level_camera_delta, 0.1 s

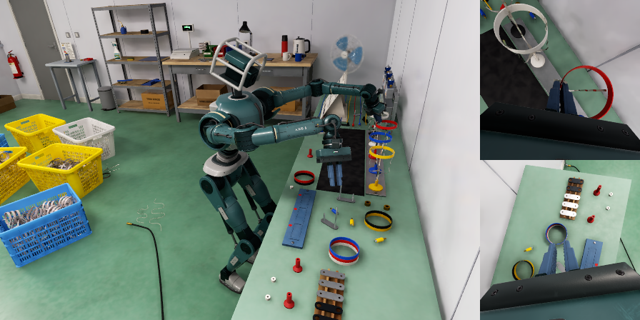R 302 613 940, 3 87 -50, -99 -2 -10, 15. L 717 664 1614, 46 85 24, 42 2 -91, 4. Base. Camera 887, -3 47 88, 100 6 0

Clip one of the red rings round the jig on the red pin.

R500499500500500500500 L493500511502506503496 B500500500
